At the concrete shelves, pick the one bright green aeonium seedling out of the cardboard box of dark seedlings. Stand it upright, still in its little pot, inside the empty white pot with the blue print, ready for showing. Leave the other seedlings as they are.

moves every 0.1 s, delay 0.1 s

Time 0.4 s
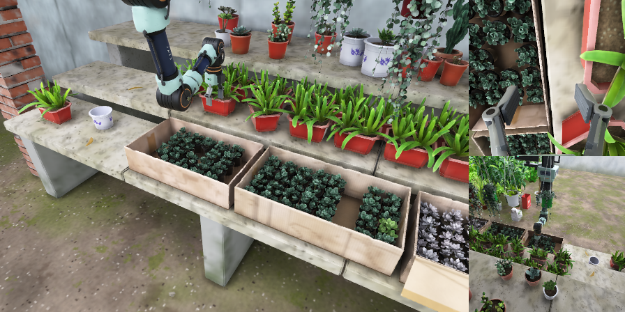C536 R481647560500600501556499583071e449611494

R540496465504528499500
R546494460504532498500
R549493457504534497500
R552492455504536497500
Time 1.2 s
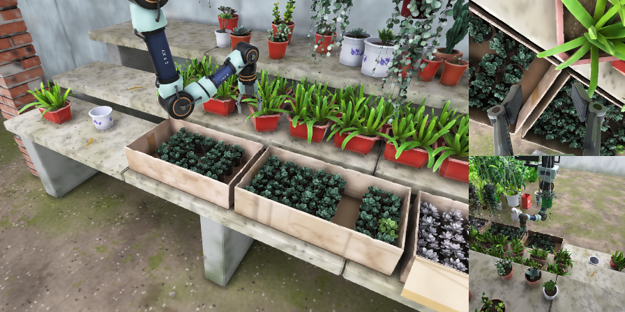C536 R522640524511599510599489499069e454612484

R551487456504532496500
R552486456504532496500
R552485456504530496500
R552484456504528496500
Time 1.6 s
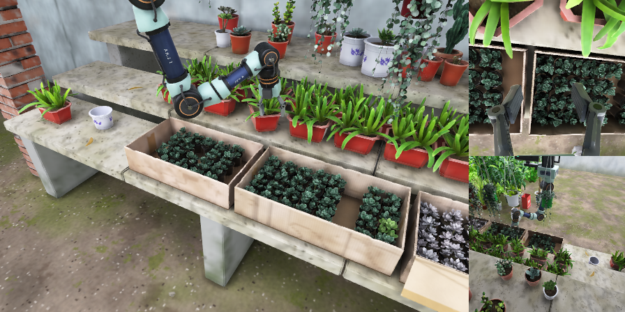C536 R541635508519598511591487460069e462611484

R551484456504527496500
R551483456504527495500
R551481457504525495500
R550481457504524495500
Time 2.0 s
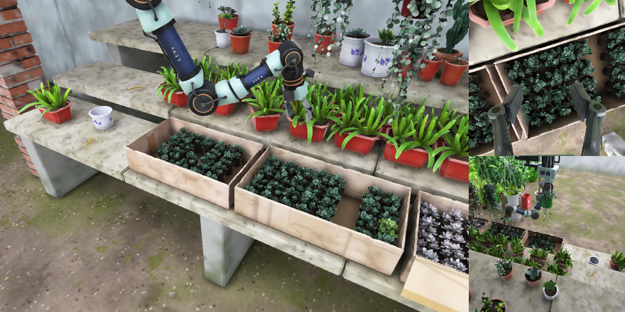C536 R562629490527596508568487428069e475607481

R551480456504523495500
R550479457505522495500
R550478457505522495500
R550478458505521495500
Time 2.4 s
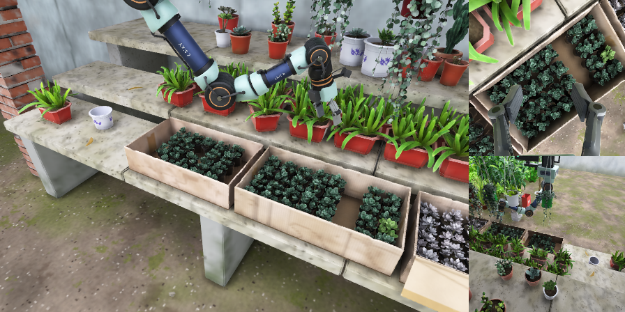C536 R583620472535594505541490409069e491599475

R550477457505520495500
R549476458505519495500
R545478461504517495500
R540480466504515495500
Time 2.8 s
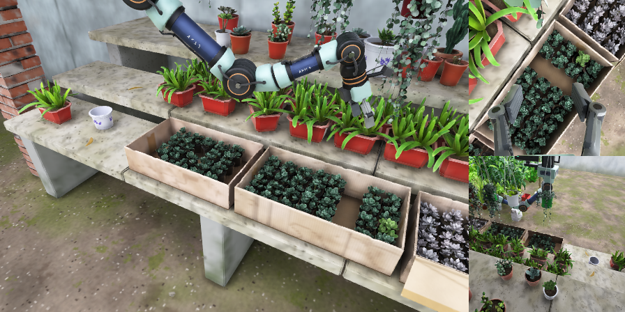C536 R603612455541591502513496401069e506585467

R532484473503512495500
R523488481502508496500
R513493490501505498500
hold
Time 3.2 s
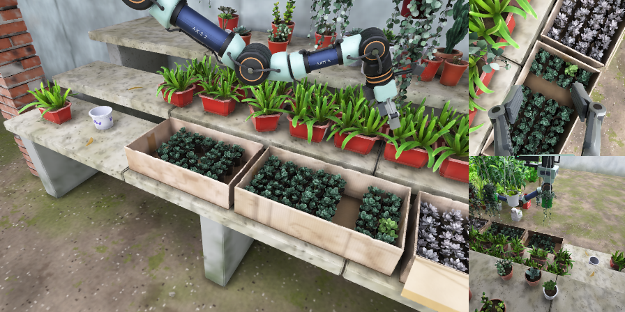C536 R615605444546589499497500400069e516571461

R501499500
hold
hold
hold
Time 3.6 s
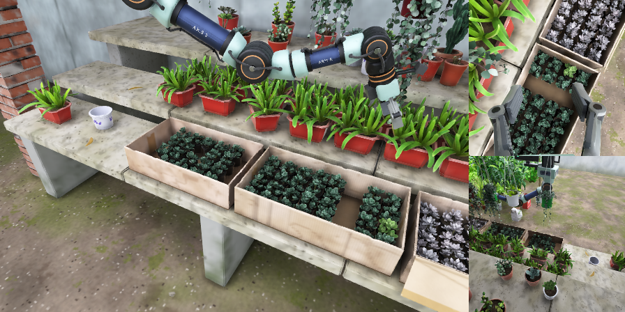C536 R616605444546589499496500400069e516571461

B500501499
B500509491
B501522479
B502536464
B503549452
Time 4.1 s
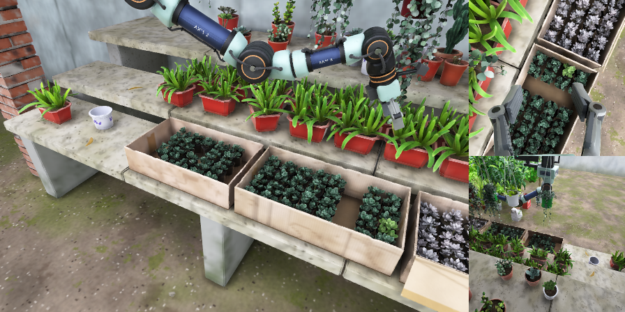C536 R616605442546589497494500400069e517571462

B503558443
B504562439
B504562438
B504559441
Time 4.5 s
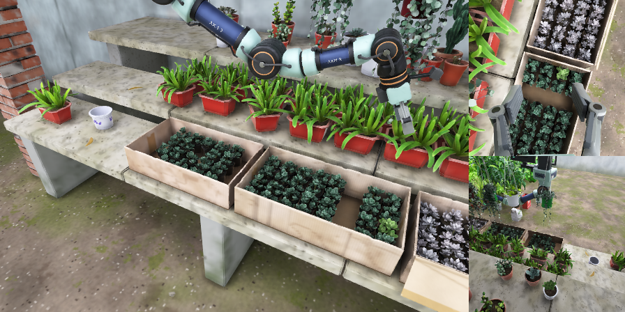C536 R622605435545589491479500402069e527571469

B503550450
B503539462
B502525475
hold
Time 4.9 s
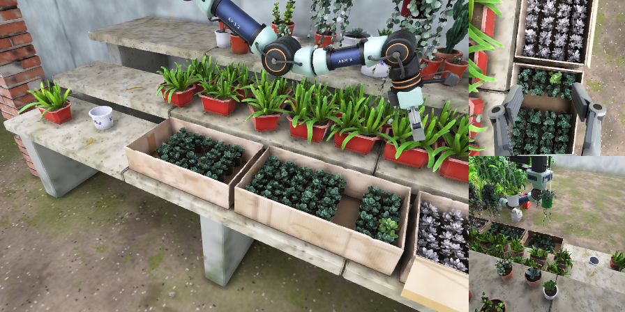C536 R626605426543589484465500407069e537571475

hold
hold
R500501500 B500501499
R501504500e500504500
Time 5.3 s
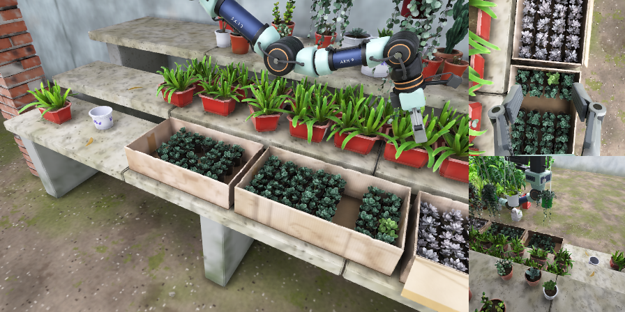C536 R626605425543589483463500407069e538571475

R500508500e500508500
R500513500e500513500
R500517500e500517500
R500521501e500521500
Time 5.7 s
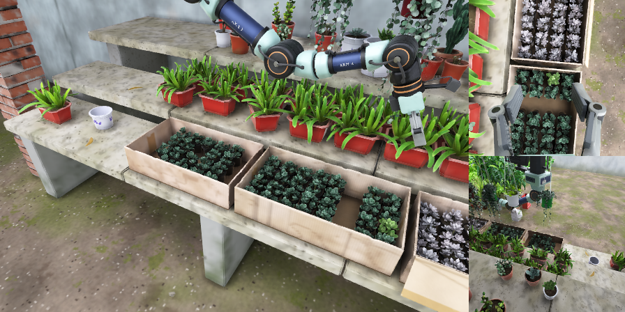C536 R626609424543589483462500407069e538574475

R500524500e499522500
R500527500e499523500
R500524500e500522500
R500521500e500522500
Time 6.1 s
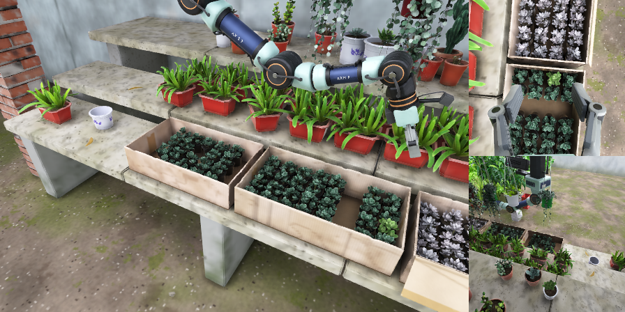C536 R626619425543589483462500407069e538583475

R500521500e500522500
R500522500e500522500
R500522500e500522500
R500521500e500521500
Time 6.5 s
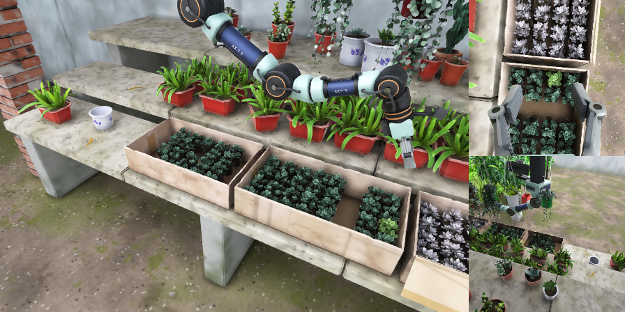C536 R626628425543589483462500407069e538592475

R500520500e500521500
R500520500e500521500
R500522500e500522500
R500521500e500521500
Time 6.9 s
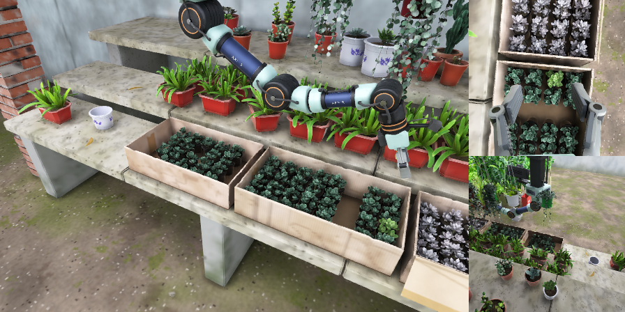C536 R626637425543589483462500407069e538601475

R500520500e500521500
R500521500e500522500
R500523500e500522500
R500522500e500521500
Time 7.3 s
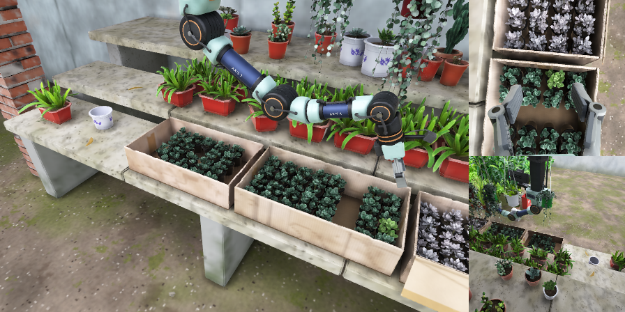C536 R626647425543589483462500407069e538612475

R500520500e500521500
R500519500e500521500
R500521500e500522500
R500522500e500522500
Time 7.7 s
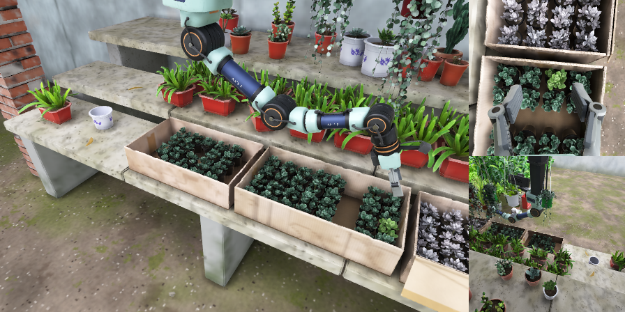C536 R626655425543589483462500407069e538621475

R500523500e500522500
R500521500e500521500
R500521500e500521500
R500521500e500522500
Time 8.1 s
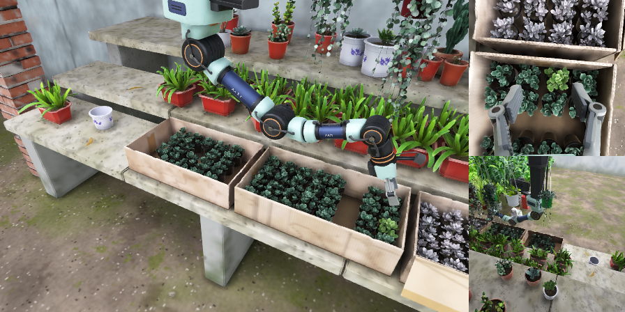C536 R626663425543589483462500407069e538628475

R500521500e500521500
R500520500e500521500
R500517500e500520499
R500513500e501517499
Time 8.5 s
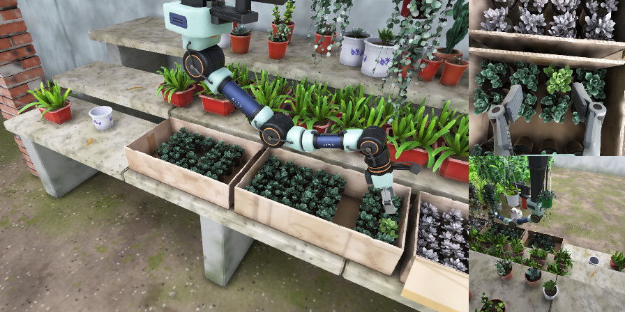C536 R626672425543589483462500407069e538636475

R500508500e500511499
hold
R500501500
hold
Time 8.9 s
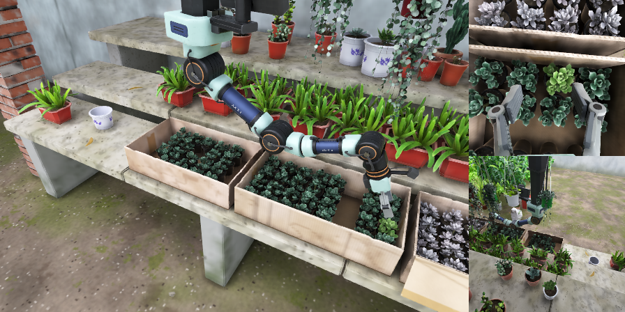C536 R626676425543589483462500407069e539641475

hold
hold
R501506496
R502512492500501499500
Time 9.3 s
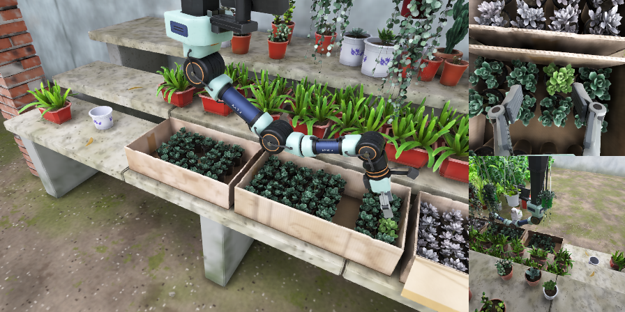C536 R626676425543589483462500407069e539641475

R502518489
R502520488499501498500
R503519490
R502515492499501499500
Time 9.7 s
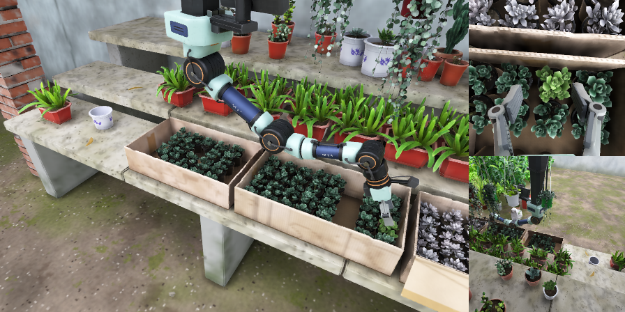C536 R627682420544588482461500408069e538640473

R501508495
hold
hold
hold
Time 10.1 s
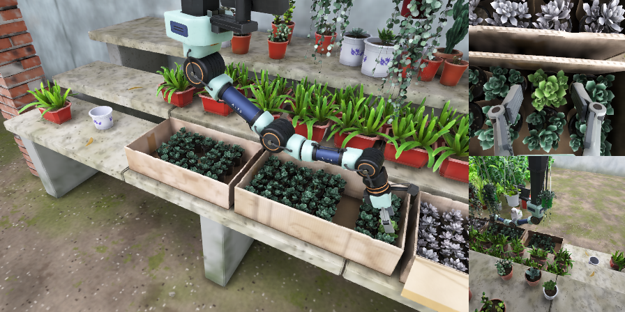C536 R628686418544588481461500408069e539639473

R500502500
R501504500
R501505500
R502505500
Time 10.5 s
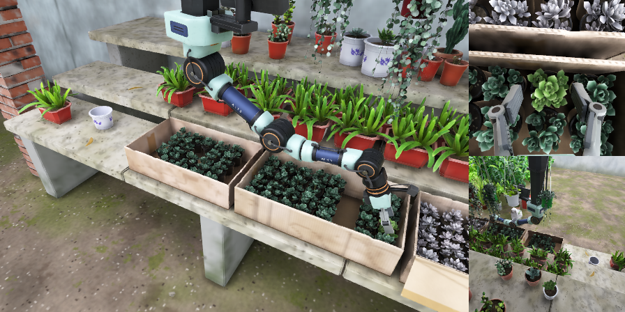C536 R628688418544588481460500408069e539639473

R501506500
R501506500500501499500
R500506500
R500507500500500500500
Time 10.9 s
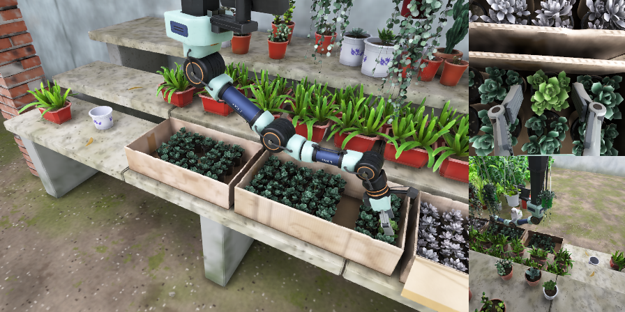C536 R628690418545587481460500408069e539638473

R500506500
R500505500
R500506500
R500507500
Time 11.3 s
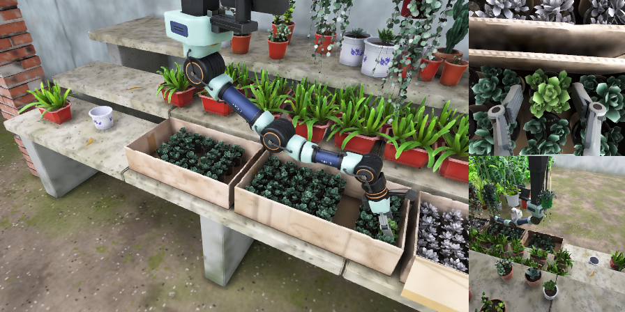C536 R628693418545587481460500408069e539638472

R500506500
R500506500
R499507501
R500507501
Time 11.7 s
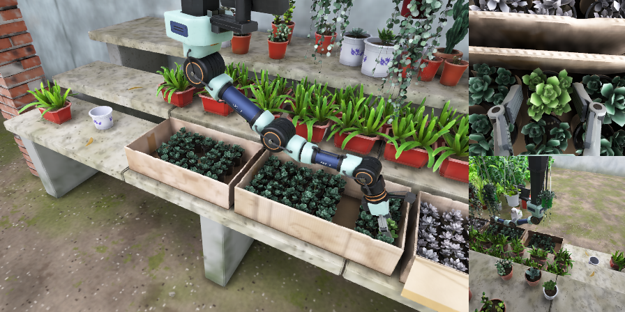C536 R628695418545587481460500408069e539638472

R499508501
R499507500
R499507499
R499506499
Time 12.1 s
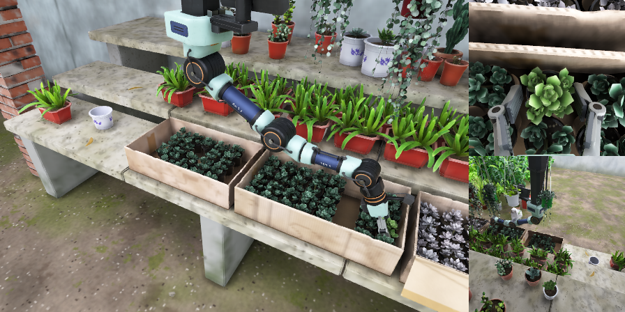C536 R629697419545587480460500408069e539638473

hold
hold
hold
R498501499500500500492
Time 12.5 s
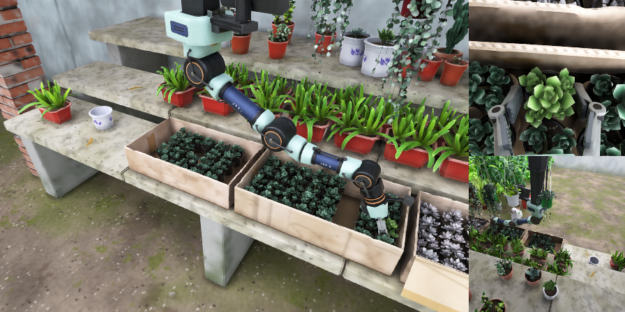C536 R629698418545587480460500408069e540637472

hold
hold
hold
hold
hold
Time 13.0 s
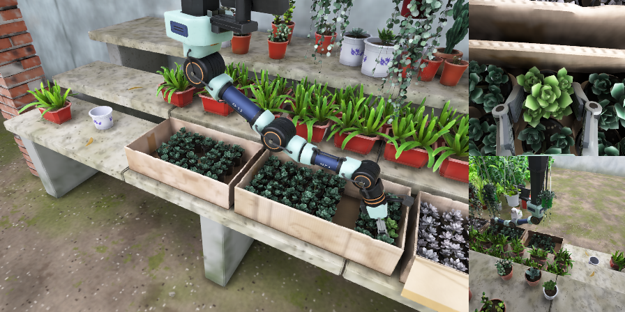C536 R628698418545587480460499408063e539637472

R500501501501500500495
hold
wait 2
R500500501
R500495501
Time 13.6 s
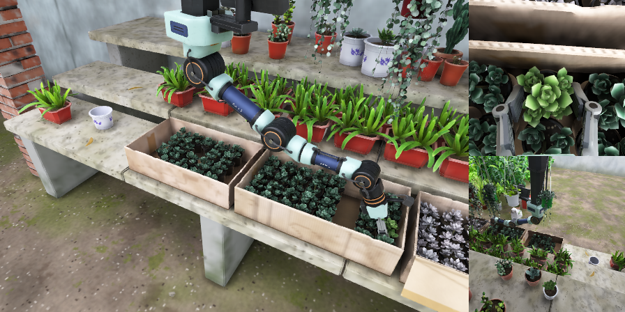C536 R628698418544587480460500408062e540637472

R500488500
R501481499
R501475499
R500465499
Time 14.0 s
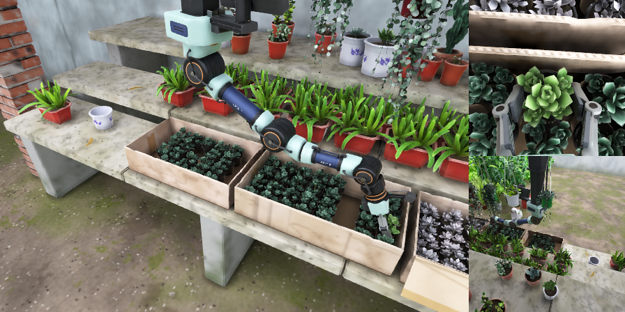C536 R628693418544588481460500408062e539638472

R500457499
R501453499
R500450500
R494452504
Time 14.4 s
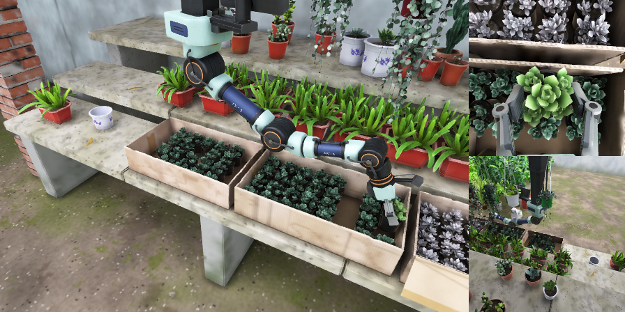C536 R628673418545587481460500408062e540636472

R485457509
R474470517
R465484523
R461494525
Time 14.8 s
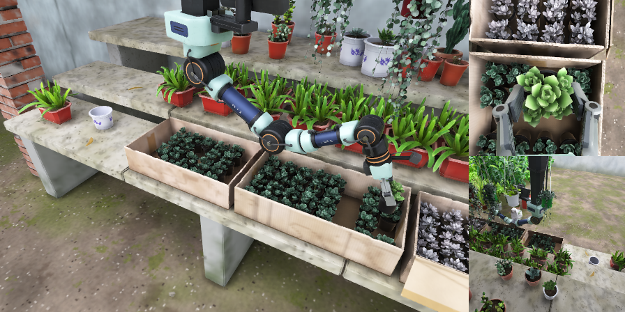C536 R618659425545587480460500408062e536644474

R463498524500499501500
R471499519
R480499514
R490500507501499500500
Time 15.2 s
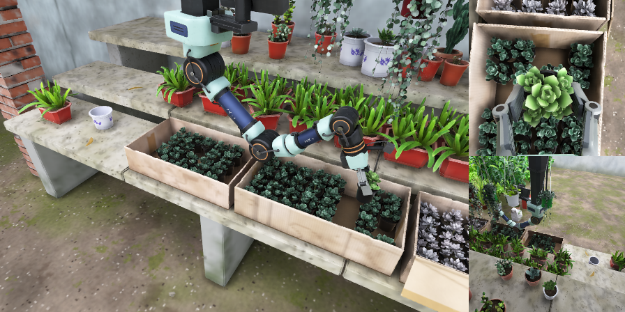C536 R606658433545587480461499408062e529654479

hold
hold
hold
hold
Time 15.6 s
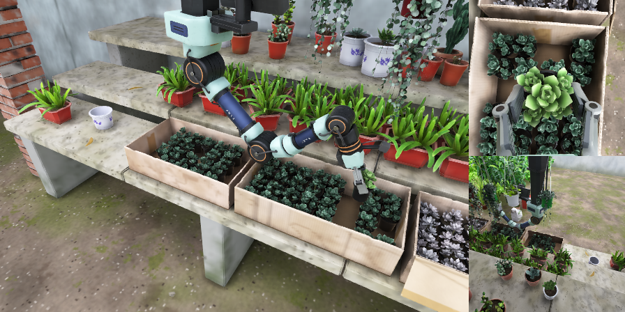C536 R605659433545587481462500408062e529655479

hold
B499500500
B497499501
B493498502
B489496503
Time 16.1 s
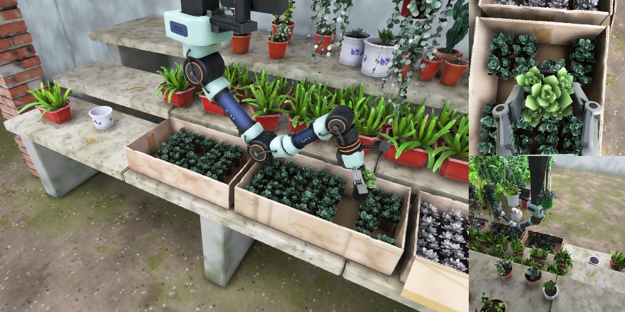C536 R605659434545587481462500408062e528655479

B485495503
B482493504
B479492505
B475491506
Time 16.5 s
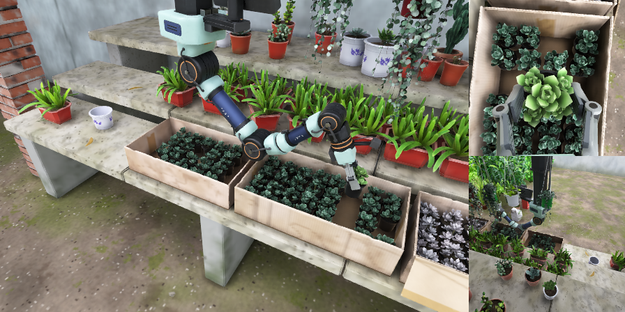C536 R599659439545587482463500407062e524655482

B471490507
B468488507
B466487508
B462486509
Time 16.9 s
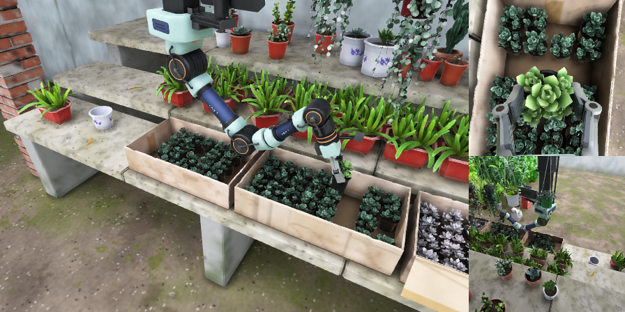C536 R589659448546587483464500407062e513655489

B458485510
B456484510
B454482511
R500499499 B451481512
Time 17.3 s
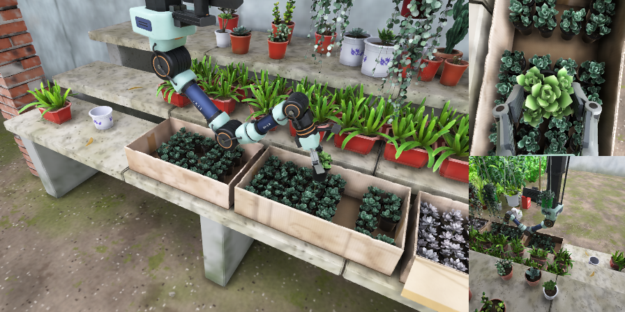C536 R573659462546587484468500405062e494655502

B448480512
B444480513
B443479513
B441478514
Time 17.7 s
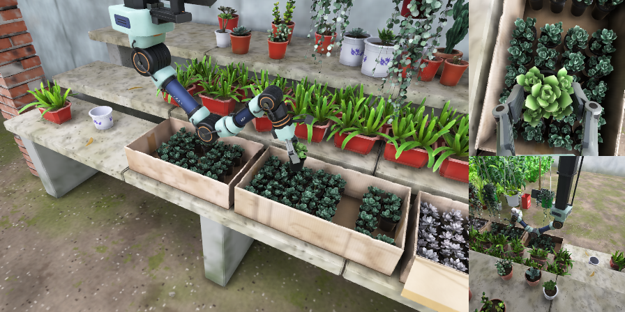C536 R553659477547587486471500404062e473655514

B438476515
B437476515
B434475515
B434475515
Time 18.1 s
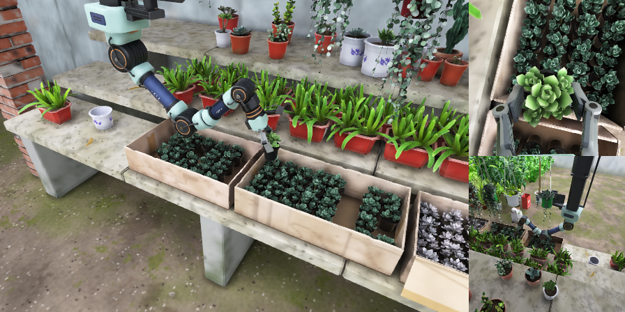C536 R533659492547587488475500403062e455655524

B432475516
B429473517
B429473517
B427472517
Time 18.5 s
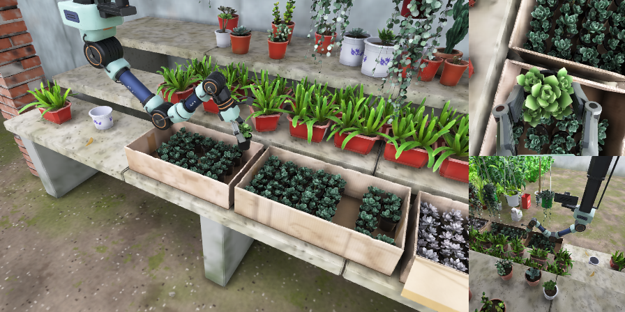C536 R504659511548587490480500402062e421655541

B427472517
B428473517
B427472517
B425472518
